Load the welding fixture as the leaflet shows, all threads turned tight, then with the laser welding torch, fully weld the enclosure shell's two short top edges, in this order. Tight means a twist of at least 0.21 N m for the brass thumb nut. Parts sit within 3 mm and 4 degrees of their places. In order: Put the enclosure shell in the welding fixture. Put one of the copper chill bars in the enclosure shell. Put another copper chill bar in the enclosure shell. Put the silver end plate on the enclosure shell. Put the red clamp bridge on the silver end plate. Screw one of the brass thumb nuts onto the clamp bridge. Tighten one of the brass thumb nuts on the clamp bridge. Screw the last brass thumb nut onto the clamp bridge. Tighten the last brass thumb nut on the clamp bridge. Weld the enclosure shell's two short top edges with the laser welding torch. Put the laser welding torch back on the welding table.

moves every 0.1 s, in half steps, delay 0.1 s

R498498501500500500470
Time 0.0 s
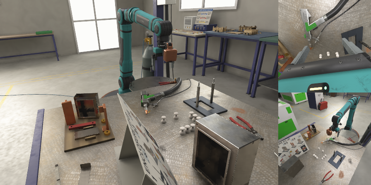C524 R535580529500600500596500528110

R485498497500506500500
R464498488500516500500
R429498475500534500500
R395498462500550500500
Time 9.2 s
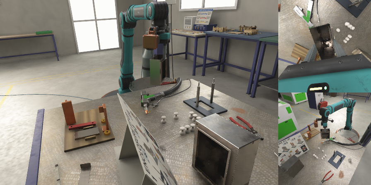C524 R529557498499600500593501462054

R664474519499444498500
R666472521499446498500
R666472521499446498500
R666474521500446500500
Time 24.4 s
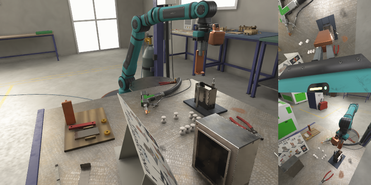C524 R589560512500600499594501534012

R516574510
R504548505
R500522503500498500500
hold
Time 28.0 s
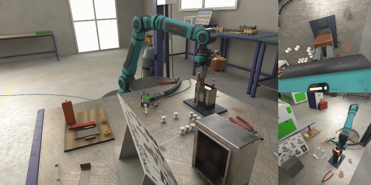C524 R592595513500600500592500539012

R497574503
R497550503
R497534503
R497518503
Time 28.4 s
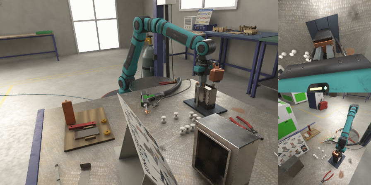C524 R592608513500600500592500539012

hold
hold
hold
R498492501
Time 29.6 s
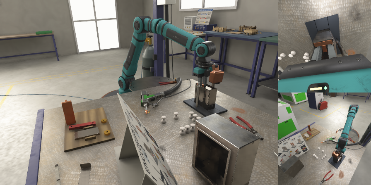C524 R592609513500600501592500539020

hold
R497474503
R497446503
R493402501
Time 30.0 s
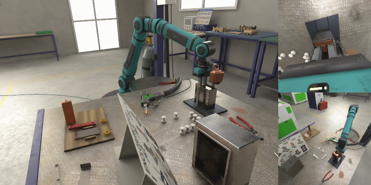C524 R592609513500600501592500539020

R484368500499500498520
R462350494
R432352488
R394380480
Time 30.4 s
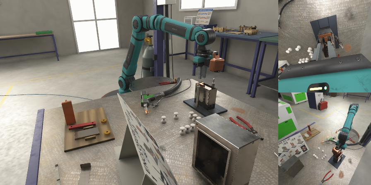C524 R590590513500600500592500539020

R362416472
R338454468
R329480466500498500500
R324498467
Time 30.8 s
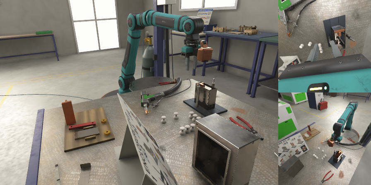C524 R570577509501600500592499539040

R324504467
R322508466500498503500
R322508466
R320510465500498503500
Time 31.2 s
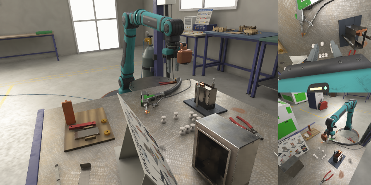C524 R543578503501600500592499540040

R322508466
R323508465500498500500
R323508465
R323510465498498501500
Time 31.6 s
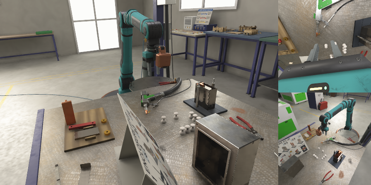C524 R516579498501600501591499541040

R323508465498498501500
R323508465
R323508465
R323510465500498503500
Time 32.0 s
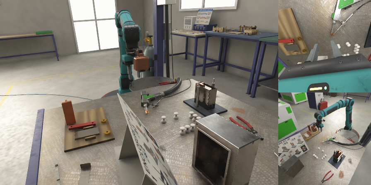C524 R486581491501600500591499542040

R323510465
R323510465500498503500
R323510465
R323508465498498501500
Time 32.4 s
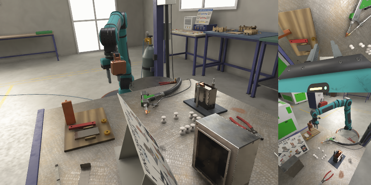C524 R462583487501600500590499543040

R324510467
R325508464498498501500
R326508465
R325508464
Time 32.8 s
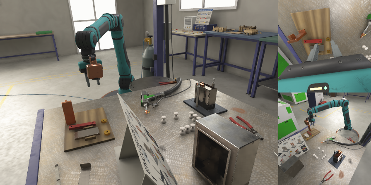C524 R435584481501600500590499543040

R329512466501498502500
R343526470
R366542474
R409554483498498501500
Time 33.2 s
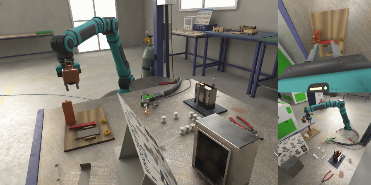C524 R406588475501600500590499544040

R447556491
R478540498
hold
hold
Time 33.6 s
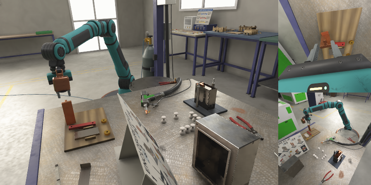C524 R400595474501600500589499545040

hold
R503498503
hold
R503498503500500500490
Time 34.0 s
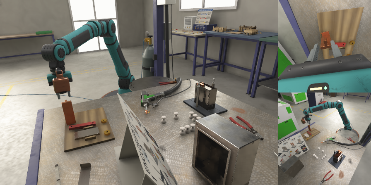C524 R400596474500600500589500545040

R503502500
R504506502501500502500
R506510501
R506512501
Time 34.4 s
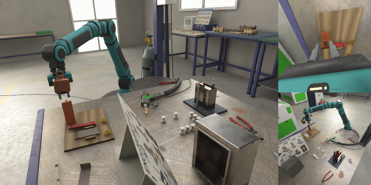C524 R400597474500600500589500545030

R506512501
R504512499
R503512500
R503512500
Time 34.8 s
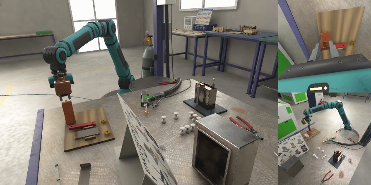C524 R401599474500600500589500545030

R503512503
R503512503
R503512503
R501514502
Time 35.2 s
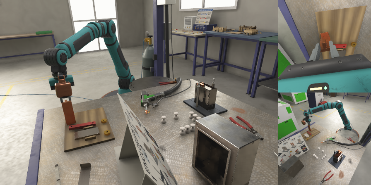C524 R401602474500600500589500545030

R501514502
R500514503
R500512503
R500512503
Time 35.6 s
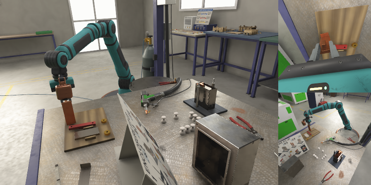C524 R401605474500600500589500545030

R501512502
R501512502
R501508502
hold
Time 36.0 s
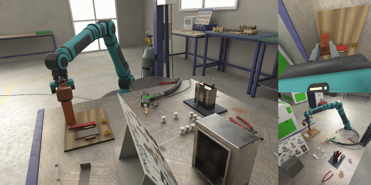C524 R401607473500600500589500545030

hold
R503498503500500500470
hold
hold
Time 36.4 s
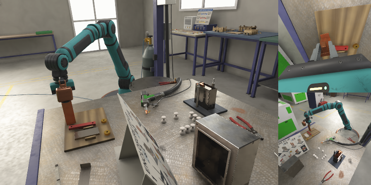C524 R401607474500600500589500545015

hold
R501496502
hold
hold
